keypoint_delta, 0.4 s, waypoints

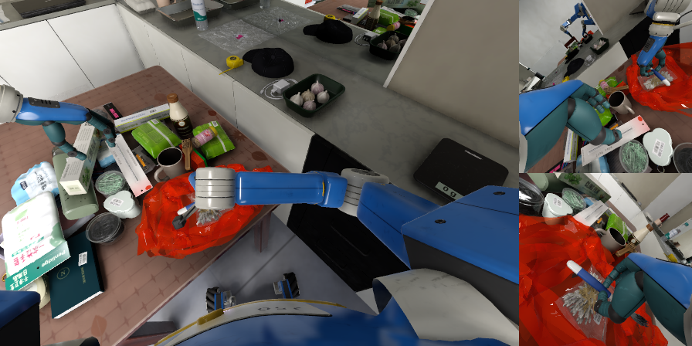R -145 519 275, 0 100 0, -52 0 86, 2, tips 17 32 107, 19 54 108, 6 45 62. L -380 367 327, 6 100 -7, -75 0 -67, 48, tips 15 -15 124, 21 -78 125, 4 -78 125. Base. Head -10 55. Camera 573, 0 82 57, 100 0 0

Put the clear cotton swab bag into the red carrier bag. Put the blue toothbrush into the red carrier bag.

R500533500498499504502499496t500503498i502491494m500500500 L500500500496500497503500503t500501500i500500500m500500500 B500500500
